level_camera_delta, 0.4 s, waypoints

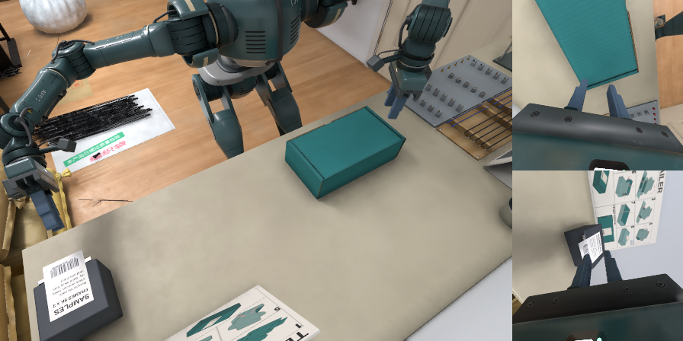R -401 525 275, 48 44 -76, 28 -90 -34, 24. L 326 505 576, 0 100 0, 9 0 100, 36. Base. Camera 666, -1 80 61, 100 1 0

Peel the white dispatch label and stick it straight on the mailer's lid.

R477524498499508493500 L500500500500500500500 B500500500
